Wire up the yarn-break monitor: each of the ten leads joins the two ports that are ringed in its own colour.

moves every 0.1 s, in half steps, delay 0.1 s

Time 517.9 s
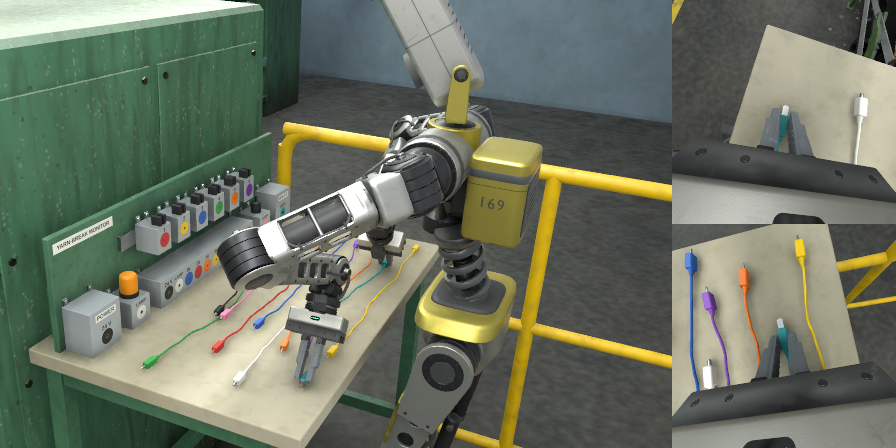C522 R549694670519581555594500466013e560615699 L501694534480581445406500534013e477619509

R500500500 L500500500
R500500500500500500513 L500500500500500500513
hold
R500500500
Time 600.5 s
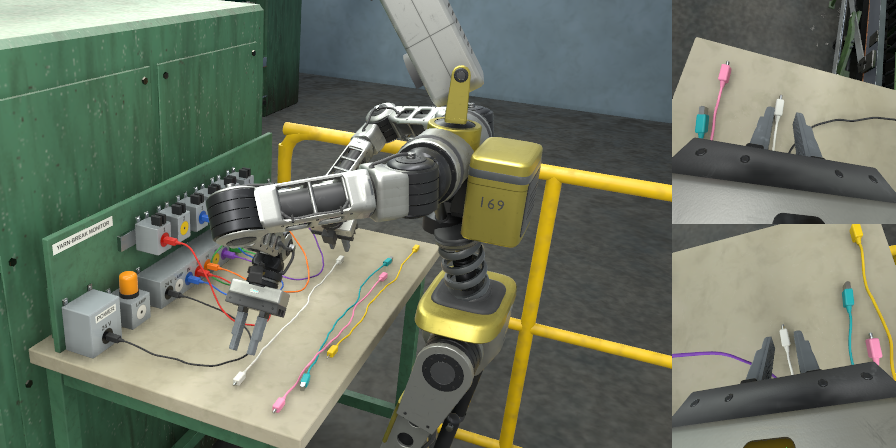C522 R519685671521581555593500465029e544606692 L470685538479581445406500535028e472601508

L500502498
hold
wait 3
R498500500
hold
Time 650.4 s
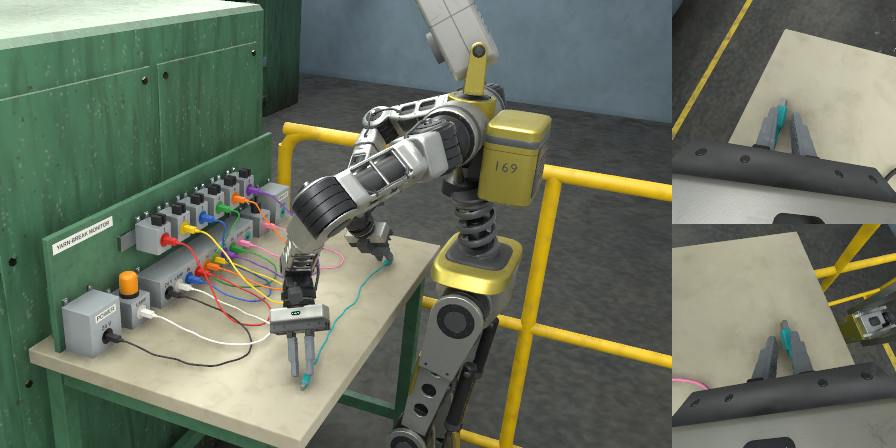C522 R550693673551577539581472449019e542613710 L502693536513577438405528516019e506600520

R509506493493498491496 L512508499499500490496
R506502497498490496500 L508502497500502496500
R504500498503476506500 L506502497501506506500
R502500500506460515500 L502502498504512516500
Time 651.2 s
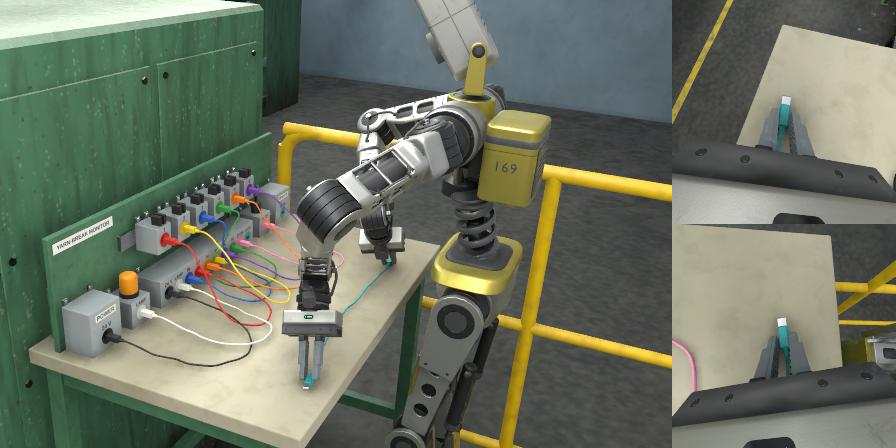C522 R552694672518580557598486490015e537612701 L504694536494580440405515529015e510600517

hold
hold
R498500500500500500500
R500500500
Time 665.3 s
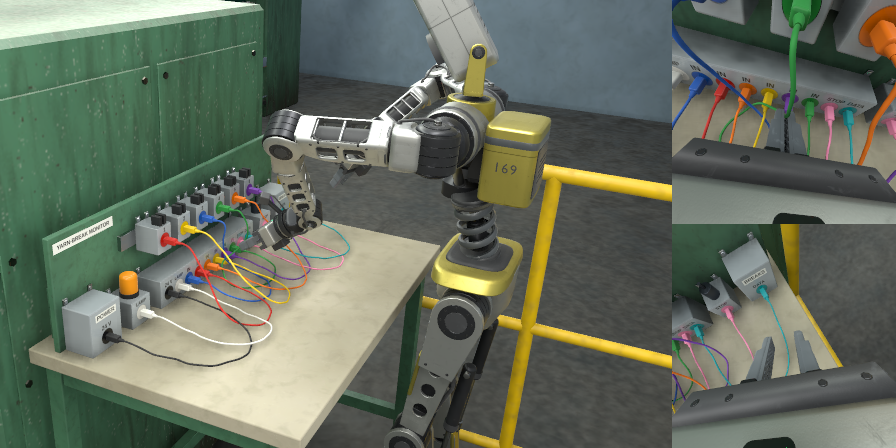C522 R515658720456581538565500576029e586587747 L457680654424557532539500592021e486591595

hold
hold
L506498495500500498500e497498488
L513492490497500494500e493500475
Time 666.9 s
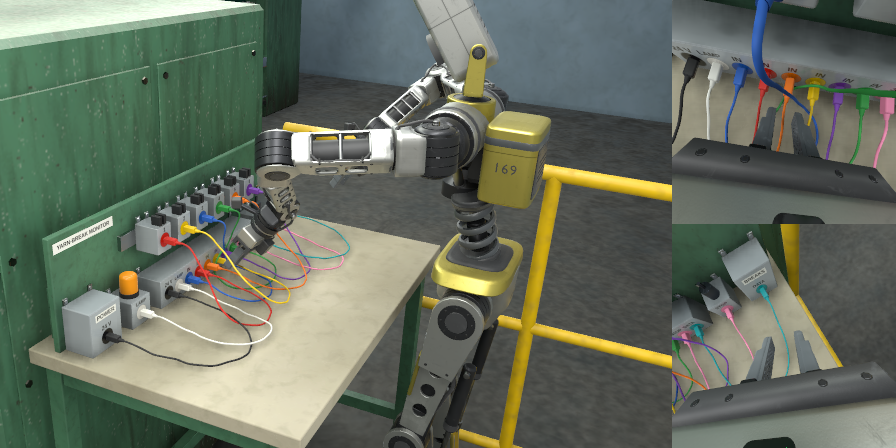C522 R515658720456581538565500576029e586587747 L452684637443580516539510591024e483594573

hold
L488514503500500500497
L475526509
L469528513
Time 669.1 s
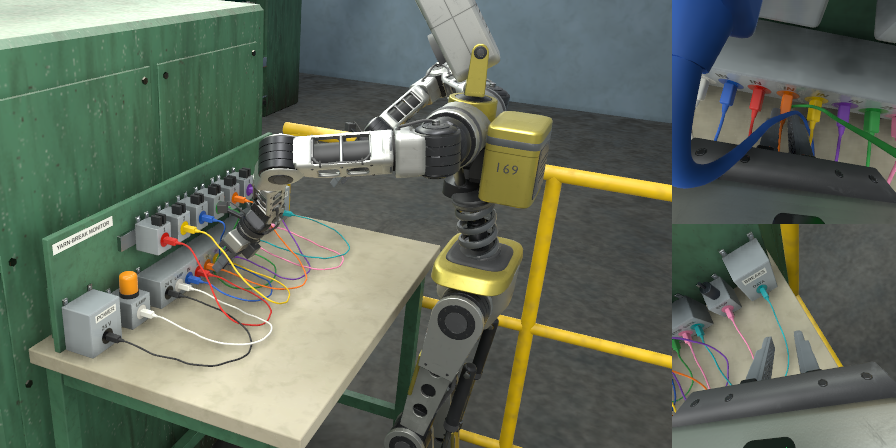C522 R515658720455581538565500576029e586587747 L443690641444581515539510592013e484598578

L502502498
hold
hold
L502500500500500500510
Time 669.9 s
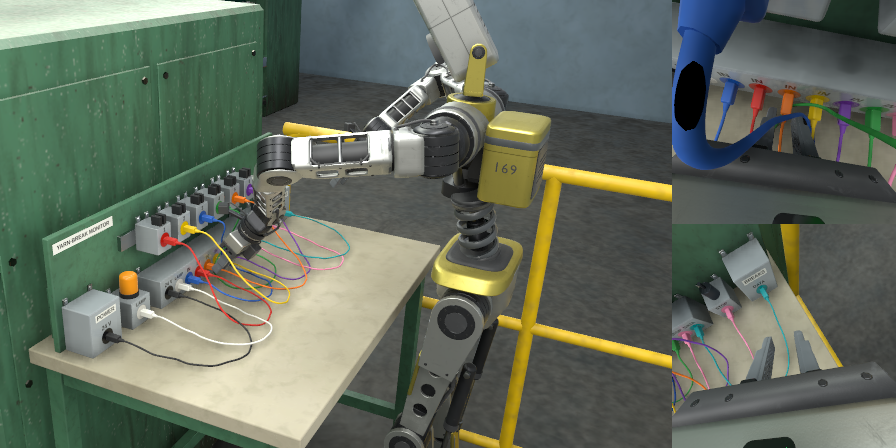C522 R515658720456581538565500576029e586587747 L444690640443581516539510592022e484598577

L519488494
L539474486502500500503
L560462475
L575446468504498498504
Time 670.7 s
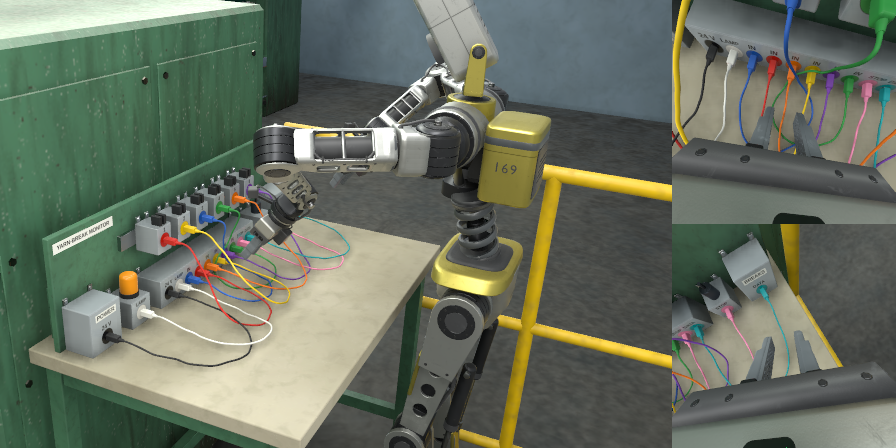C522 R515658720456581538565500576029e586587747 L465670630444581518535503594028e484586560

L558424443506456497500e508466479
L555446437502450498500
L546468445500454500500
L530484460500468500500
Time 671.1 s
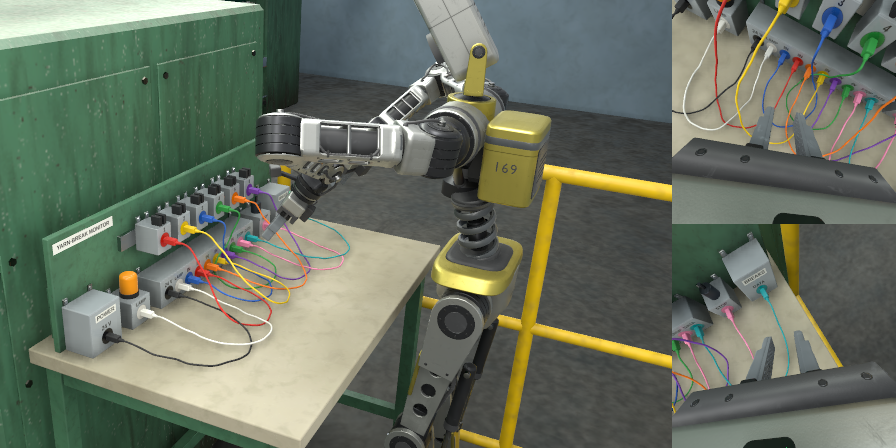C522 R515658720456581538565500576029e586587747 L477655619441581504506500600028e485581556

L514494482498484500500
hold
hold
hold
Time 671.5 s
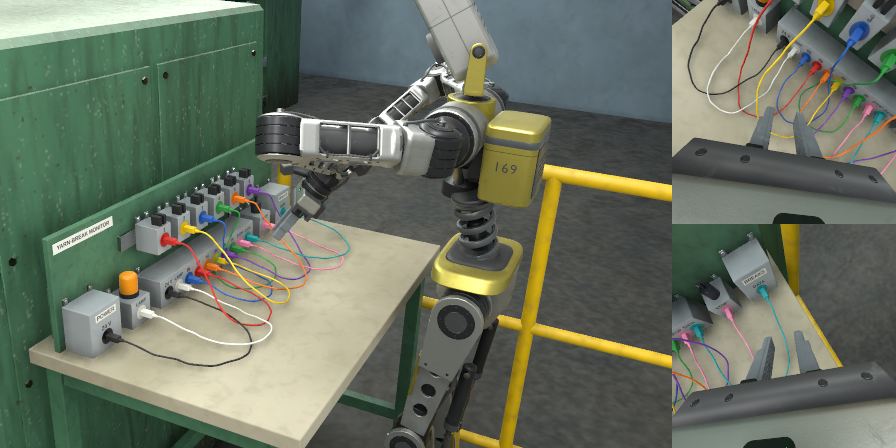C522 R515658720456581538565500576029e586587747 L480654615441581497495500600028e485581557

hold
hold
hold
hold
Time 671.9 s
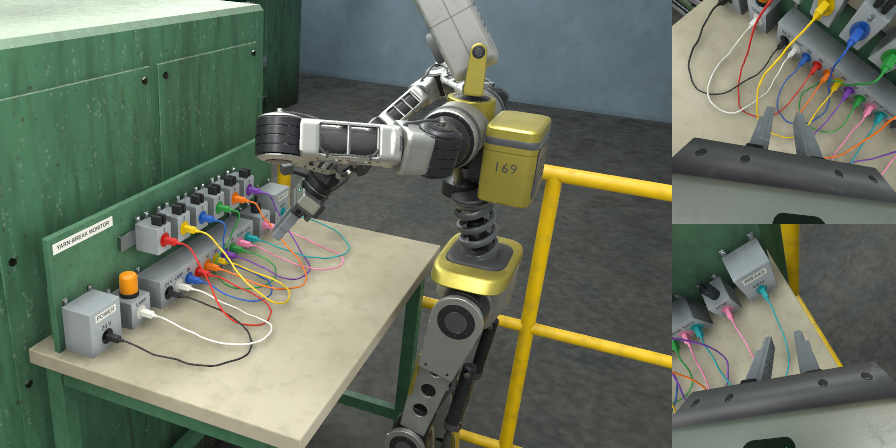C522 R515658720456581538565500576029e586587747 L480654615441581497495500600028e485581557

hold
hold
hold
hold
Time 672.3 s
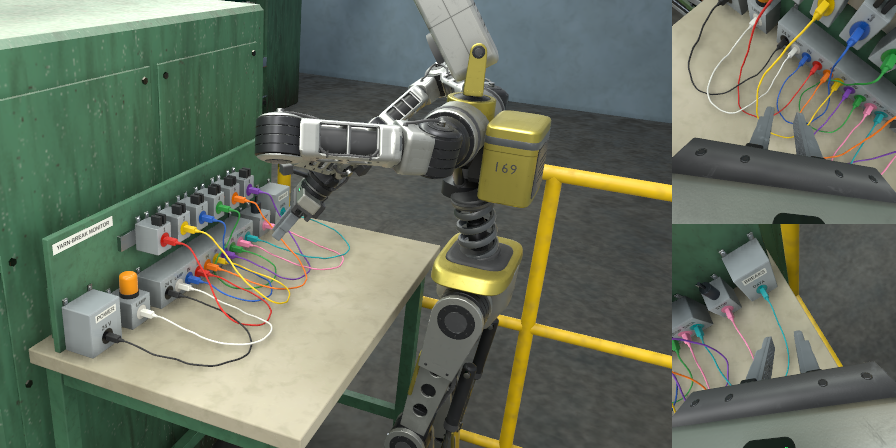C522 R515658720456581538565500576029e586587747 L480654615441581497495500600028e485581557

done
